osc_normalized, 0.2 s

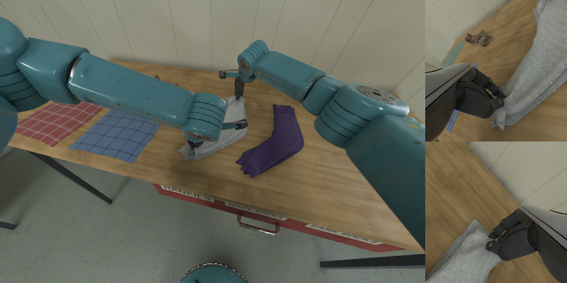R 767 -107 840, 0 0 -100, 100 -9 0, 0, tips 18 44 123, 22 58 126, 3 51 123. L 509 50 840, -1 0 -100, -88 -47 1, 0, tips 17 -49 121, 22 -58 126, 3 -51 123. Base. Head 0 50. Camera 211 0 1212, 64 0 -77, 0 -100 0

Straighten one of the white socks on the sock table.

[0.017, 0.039, -0.065, 0.000, 0.000, 0.000, 1.00, 0.000, 0.000, 0.000, 0.000, 0.000, 0.000, 0.000, 0.000, 0.000, 0.020, 0.042, -0.065, 0.000, 0.000, 0.000, 1.00, 0.000, 0.000, 0.000, 0.000, 0.000, 0.000, 0.000, 0.000, 0.000, 0.000, 0.000, 0.000, 0.000, 0.000]
